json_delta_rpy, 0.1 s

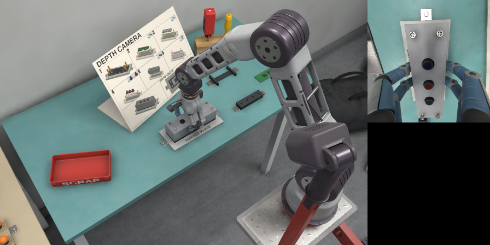R 786 123 47, 1 0 -100, 100 -1 1, 51, tips 19 -34 146, 18 33 146, -18 34 146, -18 -34 146. Camera 92 653 1150, 50 -36 -79, -59 -81 0

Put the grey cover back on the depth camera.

{"arm": {"grip": 0.31, "thumb": {"thumb_x": 0.0, "thumb_y": -9.1, "thumb_z": 1.0}, "index": {"index_x": 0.0, "index_y": 13.1, "index_z": 3.0}, "middle": {"middle_x": 0.0, "middle_y": 13.1, "middle_z": 3.0}, "ring": {"ring_x": 0.0, "ring_y": -13.1, "ring_z": 3.0}}}
